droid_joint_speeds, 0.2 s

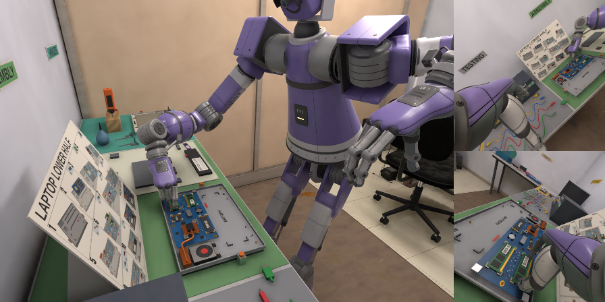R joints 47 28 -27 88 67 -78 -51, 469 -119 32, -5 2 -100, 26 97 1, 31, tips 16 13 125, 15 74 124, 7 44 63, -10 43 57. L joints 86 116 -58 127 112 -55 -14, 322 382 317, 0 0 -100, -90 44 0, 96, tips 15 12 123, 21 -106 124, 4 -106 125, -13 -107 122. Torso joints 476. Base. Camera 750 538 528, -54 -72 -43, -80 60 -1

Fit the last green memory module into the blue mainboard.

[-0.01, 0.00, 0.00, -0.01, 0.00, 0.01, -0.02, 0.83, 0.000, 0.000, 0.000, 0.000, 0.000, 0.000, 0.000, 0.000, 0.000, 0.000, 0.000, 0.000, 0.00, 0.00, 0.01, 0.00, 0.00, -0.01, 0.01, 0.00, 0.000, 0.000, 0.000, 0.000, 0.000, 0.000, 0.000, 0.000, 0.000, 0.000, 0.000, 0.000, -0.001, 0.000, 0.000, 0.00]
